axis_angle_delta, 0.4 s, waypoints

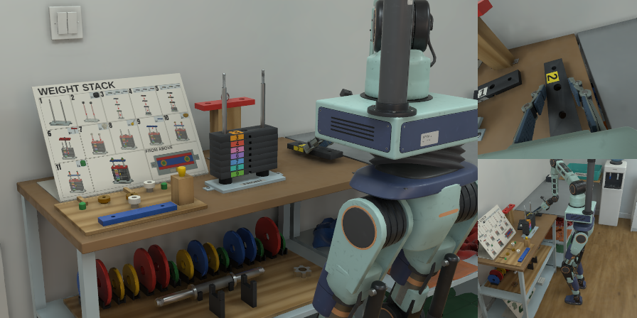R 510 -213 30, 78 8 -62, 10 -100 -1, 55. Base. Camera -852 1012 502, 79 -55 -27, -57 -82 0

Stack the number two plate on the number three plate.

position: 0.3 4.4 6.5; rotation: -0.01 -0.11 0.99 16.0; gripper: 4.5
